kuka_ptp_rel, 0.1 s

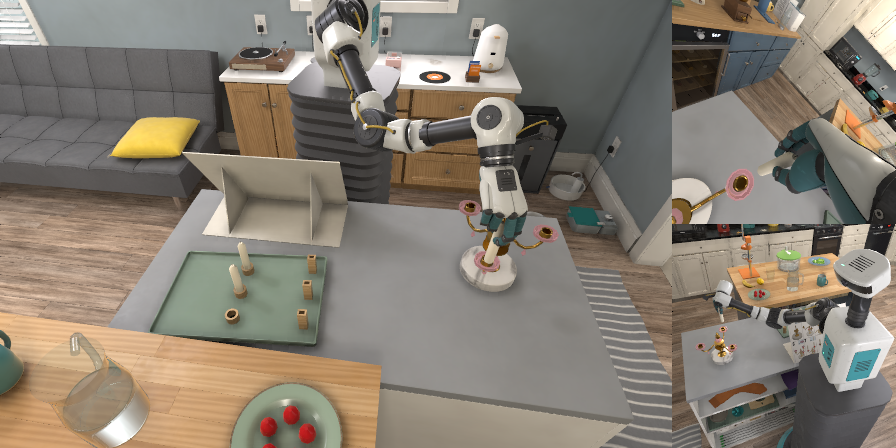R joints 39 42 72 7 -90 46, 493 -632 260, 0 0 -100, 41 -91 0, 12, tips 15 34 124, 24 60 125, 6 61 125, -10 43 56, -22 42 51. Torso joints 462. Base. Camera 377 -1253 798, -25 69 -68, 95 32 -3

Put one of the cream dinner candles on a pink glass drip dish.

PTP_REL {A1 1.65, A2 -3.03, A3 -0.85, A4 -3.19, A5 -0.23, A6 0.18}
GRIP(0.0)
